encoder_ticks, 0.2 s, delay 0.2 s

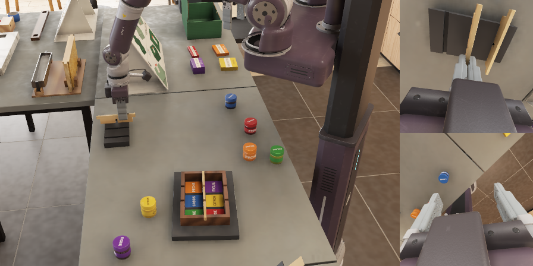R joints -9 10 26 128 0 17 10, 318 -146 1081, 0 0 -100, 0 -100 0, 94. L joints 12 67 16 73 0 23 25, 505 279 873, 2 0 -100, 61 -80 1, 5. Torso joints 865. Base. Camera -352 1262 1707, 41 -71 -58, -87 -49 -1
1941,2158,2342,3499,2046,2243,2157,94,2179,2816,2233,2874,2051,2305,2338,5,865,0,0,2048

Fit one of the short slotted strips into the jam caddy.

1941,2158,2341,3498,2046,2243,2156,94,2251,2647,2310,3066,2041,2213,2264,0,865,0,0,2048
